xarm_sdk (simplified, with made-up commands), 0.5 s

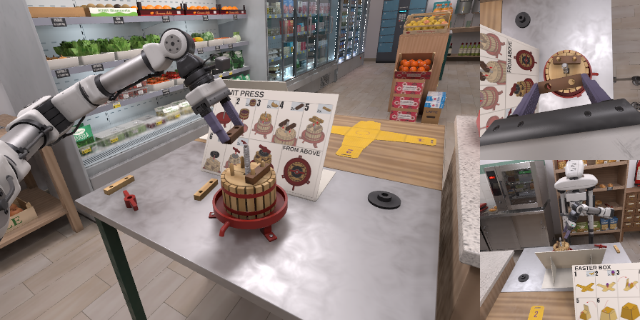R 721 -85 230, 13 -49 -86, -97 -25 0, 79. Camera 241 -485 449, 71 56 -43, 59 -80 -7
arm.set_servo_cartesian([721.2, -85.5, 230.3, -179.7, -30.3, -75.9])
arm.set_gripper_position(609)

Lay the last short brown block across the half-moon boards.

arm.set_servo_cartesian([716.0, -91.8, 183.6, -180.1, -30.3, -87.8])
arm.set_gripper_position(509)
